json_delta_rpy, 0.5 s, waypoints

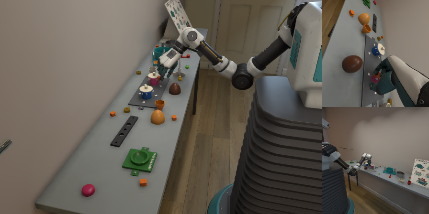R 567 -229 855, 27 -16 -95, 50 87 0, 15, tips 15 25 124, 15 68 125, 7 44 73, -10 40 66, -22 39 59. Base. Camera 329 855 1403, 20 -81 -55, -97 -23 0

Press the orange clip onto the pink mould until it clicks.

{"arm": {"position": {"x": 14.4, "y": -13.8, "z": 4.2}, "thumb": {"thumb_x": -0.2, "thumb_y": 0.1, "thumb_z": 0.0}, "index": {"index_x": 0.6, "index_y": -0.1, "index_z": -0.3}, "middle": {"middle_x": 0.0, "middle_y": -0.2, "middle_z": 0.1}, "ring": {"ring_x": -0.1, "ring_y": 0.0, "ring_z": 0.0}, "little": {"little_x": 0.1, "little_y": 0.1, "little_z": 0.2}}, "base": {"forward": -0.2, "left": 0.2, "turn_left": 0.0}}
